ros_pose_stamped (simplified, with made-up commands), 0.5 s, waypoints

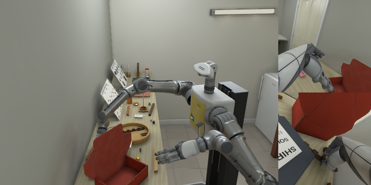R 773 62 45, 26 18 -95, 3 98 19, 2, tips 16 37 135, 18 63 135, 7 48 70, -11 45 63. L 479 434 308, 70 -51 -50, -69 -67 -28, 104, tips 9 10 133, 25 -112 135, 6 -113 135, -11 -113 131. Base. Camera 752 1268 948, -18 -91 -37, -98 20 -2
right_pose: {position: {x: 0.7729, y: 0.0623, z: 0.0447}, orientation: {x: 0.025, y: 0.987, z: 0.093, w: 0.131}}
right_gripper: {position: 0.0023}
right_thumb: {thumb_x: 0.0163, thumb_y: 0.0373, thumb_z: 0.1346}
right_index: {index_x: 0.0175, index_y: 0.0635, index_z: 0.1351}
right_middle: {middle_x: 0.0074, middle_y: 0.0481, middle_z: 0.0702}
right_ring: {ring_x: -0.0109, ring_y: 0.0453, ring_z: 0.0626}
left_pose: {position: {x: 0.4791, y: 0.4338, z: 0.3083}, orientation: {x: 0.769, y: -0.401, z: 0.492, w: 0.076}}
left_gripper: {position: 0.1037}
left_thumb: {thumb_x: 0.0088, thumb_y: 0.0099, thumb_z: 0.1331}
left_index: {index_x: 0.0249, index_y: -0.1125, index_z: 0.1348}
left_middle: {middle_x: 0.0065, middle_y: -0.1125, middle_z: 0.1353}
left_ring: {ring_x: -0.0114, ring_y: -0.1132, ring_z: 0.1313}
base: {forward: 0.0000, left: 0.0000, turn_left: 0.000}

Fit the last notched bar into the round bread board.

right_pose: {position: {x: 0.7586, y: 0.0476, z: 0.1182}, orientation: {x: 0.020, y: 0.988, z: 0.087, w: 0.130}}
right_gripper: {position: 0.0002}
right_thumb: {thumb_x: 0.0173, thumb_y: 0.0443, thumb_z: 0.1326}
right_index: {index_x: 0.0182, index_y: 0.0582, index_z: 0.1332}
right_middle: {middle_x: 0.0073, middle_y: 0.0482, middle_z: 0.0702}
right_ring: {ring_x: -0.0109, ring_y: 0.0445, ring_z: 0.0630}
left_pose: {position: {x: 0.4792, y: 0.4338, z: 0.3082}, orientation: {x: 0.769, y: -0.401, z: 0.492, w: 0.075}}
base: {forward: 0.0000, left: 0.0001, turn_left: 0.000}
